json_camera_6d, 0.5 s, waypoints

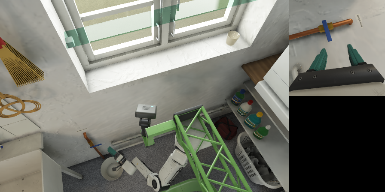R -275 425 1531, -76 -62 19, 15 -45 -88, 61. Camera 2020, -4 -53 -85
{"arm": {"position": [-0.275, 0.425, 1.531], "rotation": [-0.633, 0.642, -0.432, 0.148, -0.447, -0.882], "gripper": 0.061}}

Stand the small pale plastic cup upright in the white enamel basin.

{"arm": {"position": [-0.173, 0.310, 1.480], "rotation": [-0.575, 0.779, -0.250, 0.449, 0.045, -0.892], "gripper": 0.094}}
